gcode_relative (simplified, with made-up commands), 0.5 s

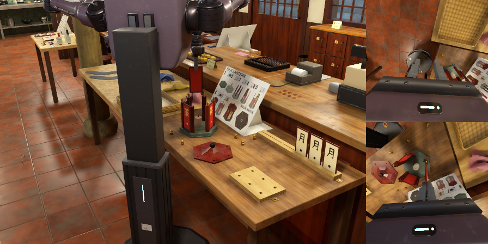R 520 -47 333, 0 1 -100, 93 36 0, 2. L 413 349 402, 0 -1 -100, 78 -63 0, 36. Base. Camera -1203 -502 826, 87 27 -41, 28 -96 -4

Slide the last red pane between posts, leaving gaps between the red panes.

T1 G91 G1 X0.6 Y-2.2 Z-18.9 A0.0 B0.0 C0.0 S0.0
